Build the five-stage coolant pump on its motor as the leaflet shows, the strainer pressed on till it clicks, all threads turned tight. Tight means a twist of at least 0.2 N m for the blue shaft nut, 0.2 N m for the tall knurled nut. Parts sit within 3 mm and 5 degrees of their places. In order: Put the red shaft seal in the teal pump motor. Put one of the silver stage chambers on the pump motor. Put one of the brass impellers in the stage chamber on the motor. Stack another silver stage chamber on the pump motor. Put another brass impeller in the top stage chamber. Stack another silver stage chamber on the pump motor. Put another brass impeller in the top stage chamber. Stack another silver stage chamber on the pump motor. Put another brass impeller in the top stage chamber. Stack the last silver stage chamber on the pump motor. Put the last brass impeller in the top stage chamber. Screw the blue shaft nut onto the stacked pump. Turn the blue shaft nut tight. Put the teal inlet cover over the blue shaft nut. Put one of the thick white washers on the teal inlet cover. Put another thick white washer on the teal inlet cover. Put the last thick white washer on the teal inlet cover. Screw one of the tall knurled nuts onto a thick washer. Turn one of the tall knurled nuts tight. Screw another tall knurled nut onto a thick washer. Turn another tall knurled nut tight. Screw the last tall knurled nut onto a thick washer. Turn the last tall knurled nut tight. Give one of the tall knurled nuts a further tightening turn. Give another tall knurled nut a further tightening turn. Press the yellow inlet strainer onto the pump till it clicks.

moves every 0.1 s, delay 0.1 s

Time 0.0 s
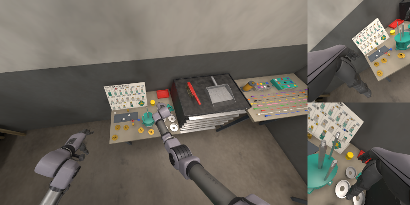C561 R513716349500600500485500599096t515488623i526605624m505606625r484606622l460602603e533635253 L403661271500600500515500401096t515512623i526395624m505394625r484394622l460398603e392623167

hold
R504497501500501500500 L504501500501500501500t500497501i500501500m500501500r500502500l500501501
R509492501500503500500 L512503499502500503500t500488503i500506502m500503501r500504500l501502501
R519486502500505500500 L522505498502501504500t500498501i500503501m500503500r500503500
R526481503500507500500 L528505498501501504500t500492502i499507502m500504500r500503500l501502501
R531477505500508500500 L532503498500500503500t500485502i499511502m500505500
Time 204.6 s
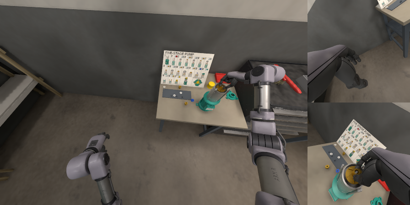C561 R613634356485599494466501594005t515532624i522560625m505545563r488543556l472541551e611612263 L427664269495600498513499401059t515490625i524416626m505416625r486415622l464416609e461652181

R500501501500495500500
R500502501500493501500
R500502501500493500500
R500501500500495500500
R500502500500496500500
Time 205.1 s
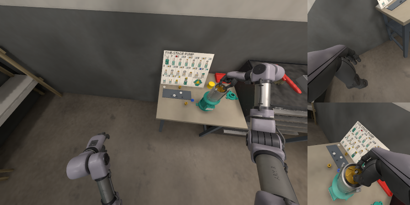C561 R613635356486599492458501591005t515532624i522560625m505545563r488543556l472541551e610611265 L427664269495600498513499401059t515490625i524416626m505416625r486415622l464416609e461652182

R500503500500499500500
R500502500500502500500
R500502500500504500500
R500502500500505500500
R500502500500504500500
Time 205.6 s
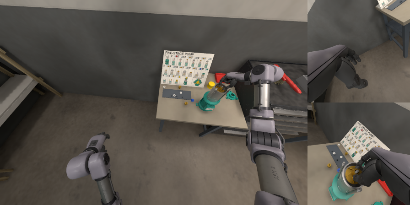C561 R613636356485599493460501592005t515532624i522560625m505545563r488543556l472541551e610612264 L427664269495600498513499401059t515490625i524416626m505416625r486415622l464416609e461652181

R500501500500503500500
R500501500500503500500
R500502500500503500500
R500502500500503500500
R500502500
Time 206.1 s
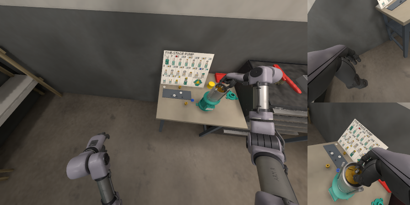C561 R613637356485599494465501594005t515532624i522560625m505545563r488543556l472541551e610613262 L427664269495600498513499401059t515490625i524416626m505416625r486415622l464416609e461652181

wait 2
R500501500
R500500500t503515495i499486494
Rt501505499i500495499
Rt500499500i500501500
R500500500
hold
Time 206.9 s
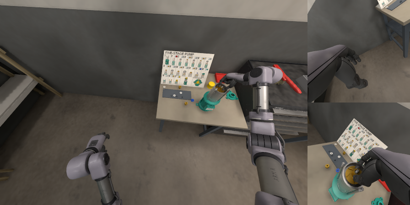C561 R613637356485599494466501594008t515530624i522561625m505545563r488543556l472541551e610613262 L427664269495600498513499401059t515490625i524416626m505416625r486415622l464416609e461652181

Rt500499500i500501500
Rt500497500i500503500
Ri500503500
Rt500497500
Rt501498500
R500499500t501498500
R500493500i500499500
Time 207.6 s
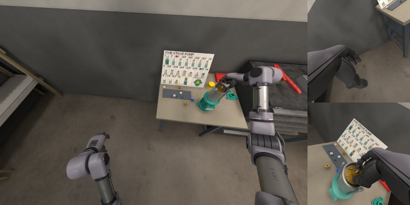C561 R613637356485599494466501594013t516527624i522565625m505545563r488543556l472541551e610613262 L427664269495600498513499401059t515490625i524416626m505416625r486415622l464416609e461652181

R500486500500501500500i500501500m500499503r500499502l500499502
R500482500t499500500m500500506r500499505l501498505
R499483500i500499500m500499511r500497510l501497509
R496486501500500498500t499504500i499497500
R491488503501501495500
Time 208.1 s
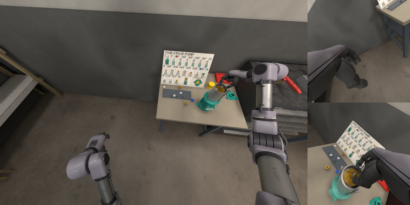C561 R613630356485599494467501594013t515526624i522565625m505544570r489541562l473538556e611611263 L427664269495600498513499401059t515490625i524416626m505416625r486415622l464416609e461652181

R485492505503501492500i500496500r500500501
R480496506504502490500t500503500i500496500
R477500506504503488500t500503500i500496500
R475501507504503487500t500503500i500496500
R476502507503502488500t500503500i500496500
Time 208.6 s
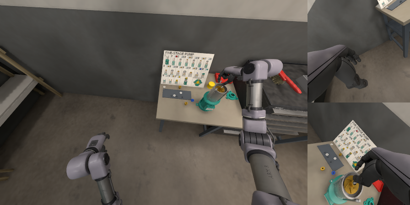C561 R604627359502600500470501596004t515532624i521559625m505543574r489540566l473537560e600618267 L427664269495600498513499401059t515490625i524416626m505416625r486415622l464416609e462652182

R480503506503502490500t500503500i500496500
R485506504502502492500t500503500i500496500
R489510503502501494500t500503500i500496500
R490518503502501495500t500503500i500495500
R490526503502501494500t500503500
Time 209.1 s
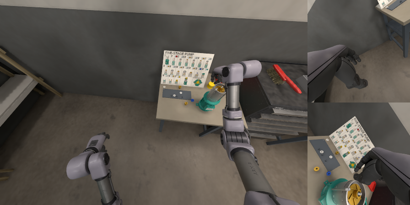C561 R596630362517598505474500596000t515536624i521553626m505543574r489540566l473537560e588625268 L427664269495600498513499401059t515490625i524416626m505416625r486415622l464416609e462652182

R489534503501501494500t500504501
R489540503501501494500
R491546503501501495500t500505500
R492551502501501496500t501506498i500494498m500500499r500500499l500500499
R493553501501501496500t501512495i499488495m500500497r500500497l500500498
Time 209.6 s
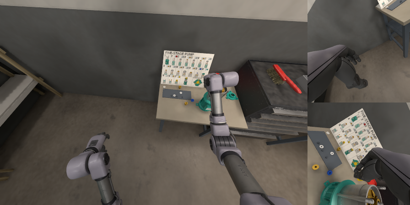C561 R592647363526596506475501597000t515540625i521551626m505543574r489540566l473537560e579632264 L427664269495600498513499401059t515490625i524416626m505416625r486415622l464416609e462652182

R494551501502501497500t501504498i500495498l500500497
R495550502501500497500m500500497r500500497
R495543501501500497500m500500497r500500497l500500498
R496535501m500500497r500501498l500501498
R497529501501501499500t501504499
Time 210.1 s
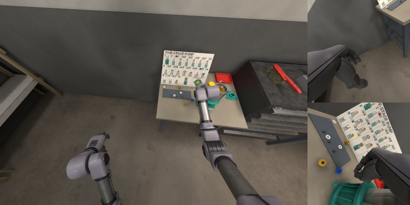C561 R589673364532595507477501597000t514541624i521550625m505543570r489540562l473537557e572638259 L427664269495600498513499401059t515490625i524416626m505416625r486415622l464416609e462652182

R499521501r500501499
R499513500500500499500
R499506500
hold
Rt501503499i500496499
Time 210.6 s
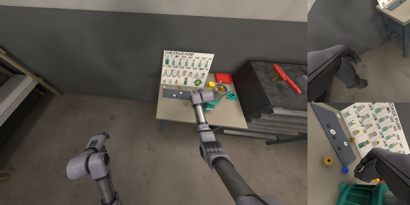C561 R588683364534594507477501597000t514540624i521550625m505543568r488541560l473538555e569639258 L427664269495600498513499401059t515490625i524416626m505416625r486415622l464416609e461652181

hold
hold
hold
hold
R501500500501499500500
R502502501501498500500i500497499
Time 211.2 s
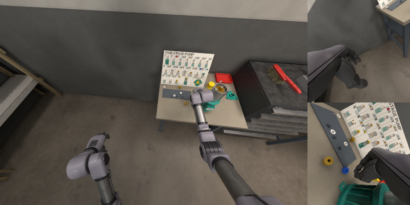C561 R588683364533594507477501597000t514540624i521549625m505543568r488541560l473538555e570639258 L427664269495600498513499401059t515490625i524416626m505416625r486415622l464416609e461652181

R502509501500496500500
R501516500500494500500
R500519500500495501500
R500519499500497501500
R500515500
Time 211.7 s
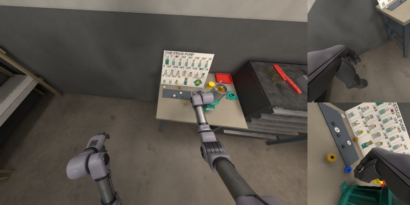C561 R589690365532594510470500595000t514540624i521550625m505543568r488541560l473538555e571639258 L427664269495600498513499401059t515490625i524416626m505416625r486415622l464416609e461652181

R500511500501499500500
R500506500
R500503500
Ri500498499
hold
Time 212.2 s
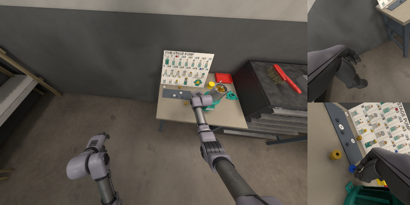C561 R589694365532594511469499595000t514540624i521550625m505543568r488541560l473538555e570639258 L427664269495600498513499401059t515490625i524416626m505416625r486415622l464416609e461652181

Rt500503498
Rt500502499i500502500m500500501r500499502l500500501
R500501500i500502500m500500502l500500502
R500502500t501504499i500501500l500500501
R500503500
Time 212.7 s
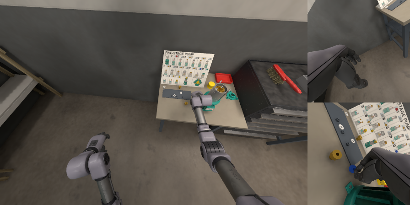C561 R589694365532594512469499595000t513538624i520548625m505543570r489540562l473538557e570639258 L427664269495600498513499401059t515490625i524416626m505416625r486415622l464416609e461652181

hold
R500502500
R500502500
R500503500
R500503500
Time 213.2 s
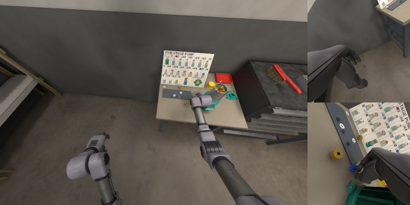C561 R589696365532594511469499595000t513538624i520548625m505543570r489540562l473538556e570639258 L427664269495600498513499401059t515490625i524416626m505416625r486415622l464416609e461652181

R500502500
R500500500
hold
hold
Rt501503498i500502500
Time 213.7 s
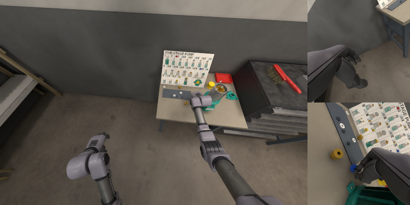C561 R589696365532594512469499595000t513538624i520547624m505543570r489540562l473538556e570638258 L427664269495600498513499401059t515490625i524416626m505416625r486415622l464416609e461652181

hold
Rt501504498
Rm500500499r500500499l500500499
Rr500501499
R499501499m500501498
Rr500500499l500500499
R498501498m500500499
R498501498i500502500
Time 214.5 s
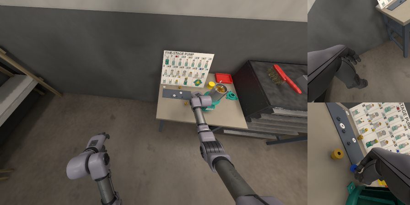C561 R588696365532594512469499595000t513538623i520547624m505544568r489541561l473538555e570639258 L427664269495600498513499401059t515490625i524416626m505416625r486415622l464416609e461652181

R497501497499500500500i500502500
R496502496
R495502495
R495501494
R495500494
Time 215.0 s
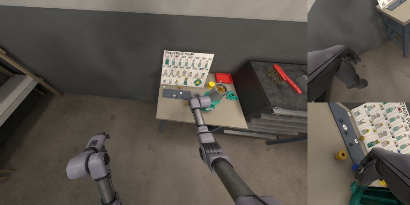C561 R586696362532594511469500595000t513538623i520547624m505544568r489541561l473538555e569640256 L427664269495600498513499401059t515490625i524416626m505416625r486415622l464416609e461652181

R495500494
R494500494i500502500
R494500494i500502500
R494500494i500502500
R494500494i500502500
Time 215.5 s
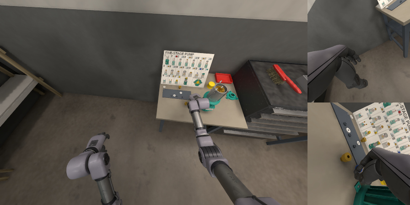C561 R583696359532594511469500595000t513538623i520547624m505544568r489541561l473538555e568643252 L427664269495600498513499401059t515490625i524416626m505416625r486415622l464416609e461652182

R494500495i500502500
R495501495t500503499i500503500
R496500495
R497500496
R497500498
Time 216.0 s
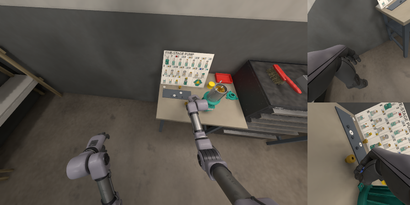C561 R581696356532594511469500595000t512538623i520547624m505544568r489541561l473538555e567644249 L427664269495600498513499401059t515490625i524416626m505416625r486415622l464416609e461652182

R498500499i500502500
R499500499i500502500
hold
hold
Rt501504499
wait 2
R500495500499500499500
R500490500
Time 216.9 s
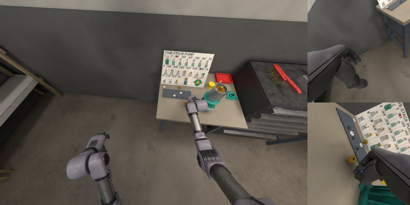C561 R580696356532594511469500595000t513538623i520547624m505544568r489541561l473538555e566645249 L427664269495600498513499401059t515490625i524416626m505416625r486415622l464416609e461652181

R500489501
R501491500
R501495500
hold
hold
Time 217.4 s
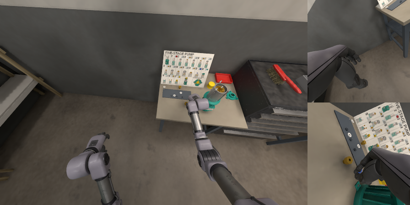C561 R580692356533594510469501595000t513538623i520547624m505544568r489541561l473538555e567644249 L427664269495600498513499401059t515490625i524416626m505416625r486415622l464416609e461652181

Rt501502500i501506502m500500501
Rt500491502i502520504m500499511
Rt498474503i504541504m500506534r500500502l500500501
Rt501455500i505548499m500541552r500499504l500500502
Rt502461498i504541495m500556543r500499505l500499504
Rm500546519l500499504
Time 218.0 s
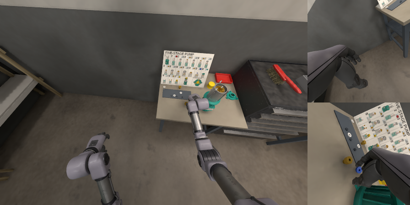C561 R580692356533594510469501595059t513504626i524591628m505565617r489540564l473538556e567644249 L427664269495600498513499401059t515490625i524416626m505416625r486415622l464416609e461652181

Rt501488497m500522502
Ri500503499m500513499
Rt501498499
hold
Rt500507502i500498501m500498500
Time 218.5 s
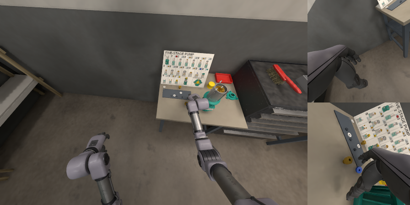C561 R580692356533594510469501595096t515487622i526607624m505606625r489540566l473537560e567644249 L427664269495600498513499401059t515490625i524416626m505416625r486415622l464416609e461652181

R500499500500501502500t500510502i499495502m500494500
R499498501499503504500t500513501i499491501m500491500
R500496502498505506500t500512501i499490501m500490500
R500495502498506508500t500511500i499490500m500489500
R500493502498508510500t500511500i499491500m500489500
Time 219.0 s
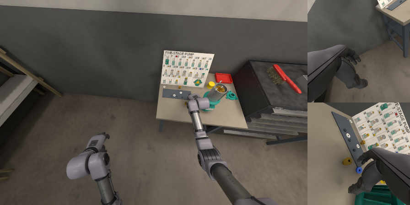C561 R580691356527596507473501596077t515503625i525595626m505595625r489540566l473537560e568643250 L427664269495600498513499401059t515490625i524416626m505416625r486415622l464416609e461652182

R499493502497509512500t500511500i499490500m500489500
R499494502498509512500t500511500i499491500m500489500
R500494502498508511500t500503500i499491500m500489500
R500495501499507509500t500502500i499491500m500495500
R499496502499505508500t500502500i500496500m500497500
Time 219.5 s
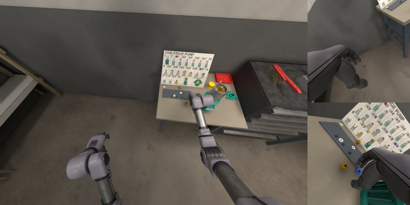C561 R579688357509600501487501599048t515516625i524581626m505578626r489540566l473537560e571642253 L427664269495600498513499401059t515490625i524416626m505416625r486415622l464416609e461652181

R499498501499504506500t500499500
R500498501500503503500t500504499i500497499m500496499r500500499l500500499
Rt500501500i500498500m500499500r500501500l500501500
Rt500502500i500497500m500499500
Ri500499500m500501500r500500501
